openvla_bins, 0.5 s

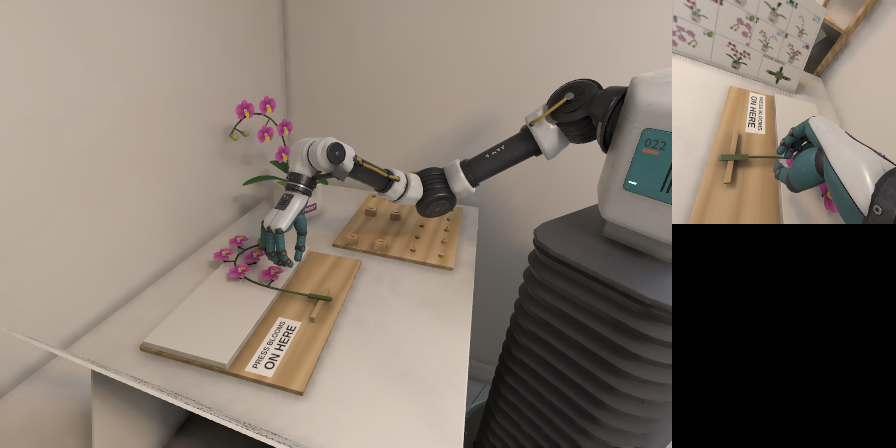R -91 73 796, 12 93 36, -67 34 -66, 12, tips 15 35 123, 21 61 124, 4 63 124, -13 65 122, -28 67 109. Base. Camera 1333, 2 -89 -46

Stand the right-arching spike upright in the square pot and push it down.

149 149 117 122 74 85 56 128 128 128 128 128 127 128 128 128 128 128 128 128 128 128 128 128 128
